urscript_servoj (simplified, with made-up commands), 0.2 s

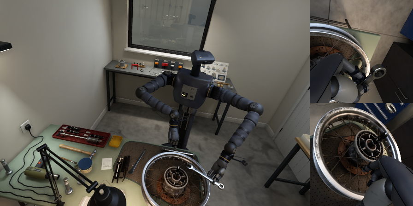R joints 85 17 -99 101 60 -64 57, 487 49 228, -14 -10 -98, 81 56 -17, 67, tips 15 -11 123, 15 98 126, 6 43 75, -10 40 66, -21 39 61. L joints 111 52 -146 86 79 -9 -150, 698 372 282, 95 -30 -12, 9 -9 99, 0, tips 17 -40 123, 21 -53 126, 6 -53 125, -13 -53 122, -27 -47 108. Torso joints 784. Base. Camera 1413 246 1157, -78 -32 -54, -45 89 11
right: servoj([1.4789, 0.3040, -1.7303, 1.7641, 1.0490, -1.1217, 0.9978])
right: rq_move(78)
right: set_thumb([0.015, -0.011, 0.123])
right: set_index([0.015, 0.098, 0.126])
right: set_middle([0.006, 0.043, 0.075])
right: set_ring([-0.010, 0.040, 0.066])
right: set_little([-0.021, 0.039, 0.061])
left: servoj([1.9438, 0.9071, -2.5480, 1.4949, 1.3840, -0.1488, -2.6207])
left: rq_move(255)
left: set_thumb([0.017, -0.040, 0.123])
left: set_index([0.021, -0.053, 0.126])
left: set_middle([0.006, -0.053, 0.125])
left: set_ring([-0.013, -0.053, 0.122])
left: set_little([-0.027, -0.047, 0.108])
set_torso([0.784])
set_base([0.000, 0.000, 0.0000])

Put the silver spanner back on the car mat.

right: servoj([1.4996, 0.3403, -1.7161, 1.8050, 1.0686, -1.1377, 0.9909])
right: rq_move(117)
right: set_thumb([0.015, 0.001, 0.124])
right: set_index([0.015, 0.090, 0.125])
right: set_little([-0.021, 0.039, 0.060])
left: servoj([1.9111, 0.9819, -2.4463, 1.5790, 1.1586, -0.2324, -2.4636])
left: set_thumb([0.022, -0.082, 0.095])
left: set_index([0.018, -0.023, 0.110])
left: set_middle([0.005, -0.040, 0.118])
left: set_ring([-0.012, -0.047, 0.119])
set_base([0.000, 0.000, -0.0001])
